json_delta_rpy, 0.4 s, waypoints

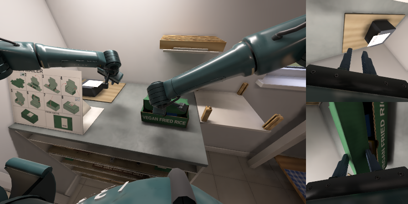R 498 52 120, 67 1 -74, -74 -1 -67, 44. L 591 369 161, 45 51 -73, -6 84 54, 26. Base. Head 12 40. Camera 112 17 451, 75 16 -64, 20 -98 0

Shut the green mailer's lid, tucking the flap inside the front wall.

{"right": {"position": {"x": -5.1, "y": -0.5, "z": -13.4}, "rotation": {"roll": -0.2, "pitch": 0.5, "yaw": -0.2}}, "left": {"position": {"x": 38.4, "y": 76.0, "z": -21.2}, "rotation": {"roll": 21.8, "pitch": 8.1, "yaw": 9.8}}, "base": {"forward": 0.1, "left": 0.0, "turn_left": 0.0}}
